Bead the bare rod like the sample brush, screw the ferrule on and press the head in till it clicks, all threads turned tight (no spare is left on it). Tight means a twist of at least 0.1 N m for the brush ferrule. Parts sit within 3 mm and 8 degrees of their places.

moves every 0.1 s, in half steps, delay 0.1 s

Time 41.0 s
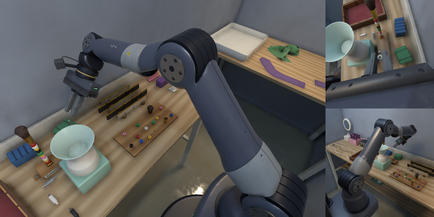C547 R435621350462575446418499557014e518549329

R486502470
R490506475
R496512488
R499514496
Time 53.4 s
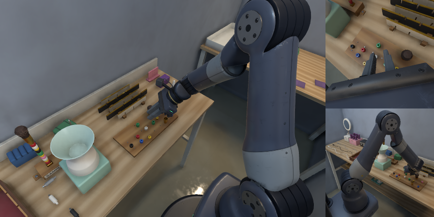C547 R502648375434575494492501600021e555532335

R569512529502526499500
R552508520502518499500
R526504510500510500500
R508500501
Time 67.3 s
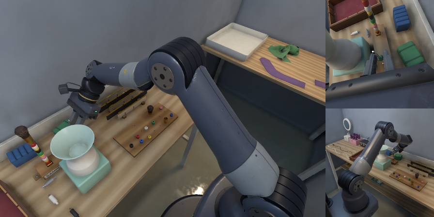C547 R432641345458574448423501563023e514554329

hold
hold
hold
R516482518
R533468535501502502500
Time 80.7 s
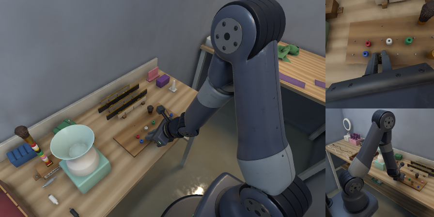C547 R500662358442577528544500590012e541533330

R478436495500478500500
R458440492500468500500
R445442492500460500500
R430442489500452500500
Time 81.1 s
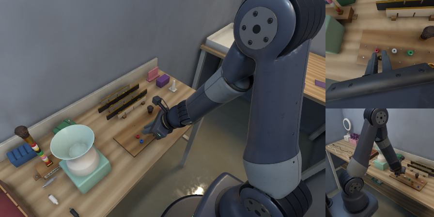C547 R495650357439577519529500596012e548525320

R418442486500446500500
R409444485498442501500
R412450486498444501500
R409452485500444500500
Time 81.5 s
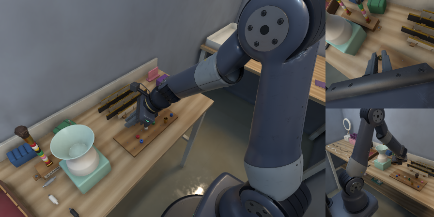C547 R477637355436577494491500600012e546525317

R409454485500444500500
R408458487500444500500
R406462488500444503500
R404464489500444503500
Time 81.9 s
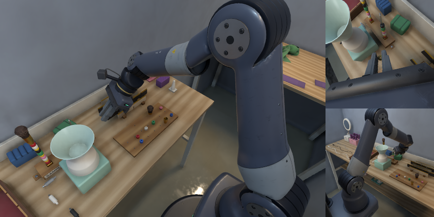C547 R457627352445577468450501586012e536531321

R410468490500448503500
R430478492500460503500
R452486495500472503500
R478492497
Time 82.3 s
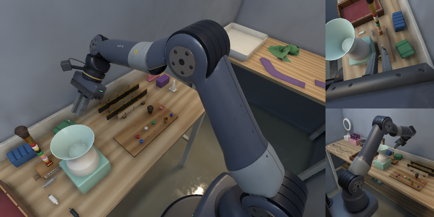C547 R438622351461577449421501562012e521545328

R493496498500496500500
R502496499
hold
hold
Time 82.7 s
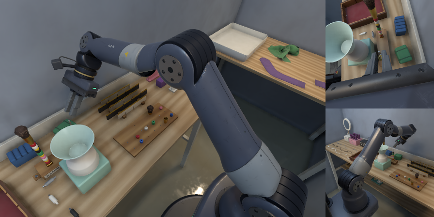C547 R435621350464577447417500556012e518549329

hold
R506498501
hold
hold
hold
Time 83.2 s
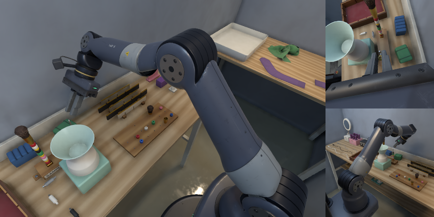C547 R435621350464577447418500557012e518549329

R494502482
R485504468
R489508476
R496512488
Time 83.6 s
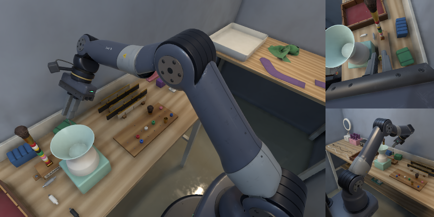C547 R433622346464577447417500556012e517548327

R500516497
R502518499
R503528500
R503538500
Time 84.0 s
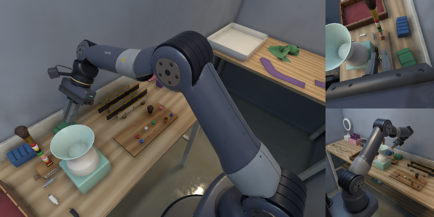C547 R433626345464577447417500557012e516549327

R503540500
R502534499500500500511
R502520499
hold
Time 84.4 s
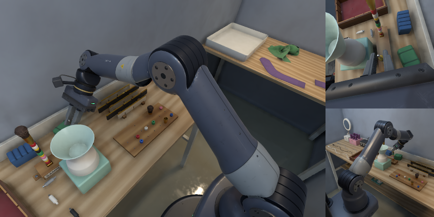C547 R433634345464577447417501556022e514552328

hold
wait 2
R515482519
R531468539501502502500
R557468552501510502500
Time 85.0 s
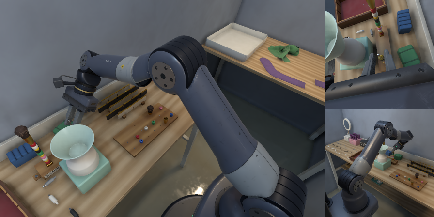C547 R434633347464577447417501556023e515552329

R575480553500516500500
R590500546498520501500
R597520535498524501500
R601530527500524500500
